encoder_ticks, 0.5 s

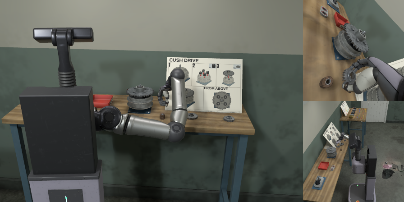R joints 146 108 71 106 -80 -94 -22, 356 -415 895, 0 0 -100, 89 46 0, 38, tips 13 13 105, 20 64 105, 5 65 105, -9 35 48. Torso joints 576. Base. Camera -1062 -283 1515, 92 -4 -39, -4 -100 1
3709,3274,2861,3250,1141,973,1795,38,13,13,105,20,64,105,5,65,105,-9,35,48,576,0,0,2048

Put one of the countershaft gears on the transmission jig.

3743,3091,2913,3330,1192,969,2111,23,14,29,102,19,57,105,5,56,103,-9,36,47,576,0,0,2048
